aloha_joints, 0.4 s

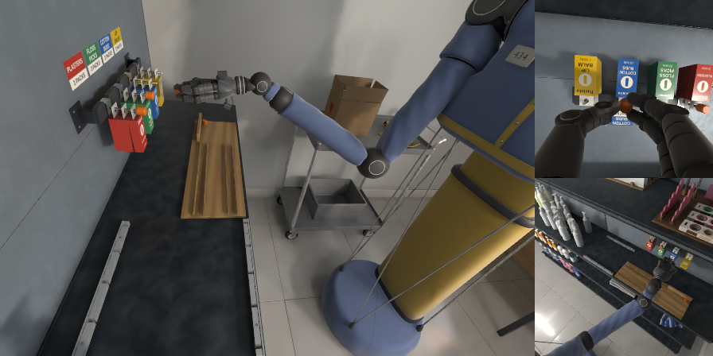R joints 22 -7 29 101 -24 -39 -95, 992 -416 249, 99 -6 -14, 6 100 0, 8, tips 0 -16 176, 15 13 177, -15 16 177. Torso joints 940. Base. Camera 974 444 583, -29 -73 -63, -96 25 14
[0.382, -0.124, 0.501, 1.761, -0.412, -0.686, -1.650, 0.05, 0.000, -0.016, 0.176, 0.015, 0.013, 0.177, -0.015, 0.016, 0.177, 0.940, 0.000, 0.000, 0.000]

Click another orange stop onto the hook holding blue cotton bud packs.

[0.405, -0.119, 0.511, 1.671, -0.440, -0.469, -1.678, 0.00, 0.000, -0.003, 0.170, 0.015, 0.003, 0.173, -0.015, 0.004, 0.172, 0.939, 0.000, 0.000, 0.000]
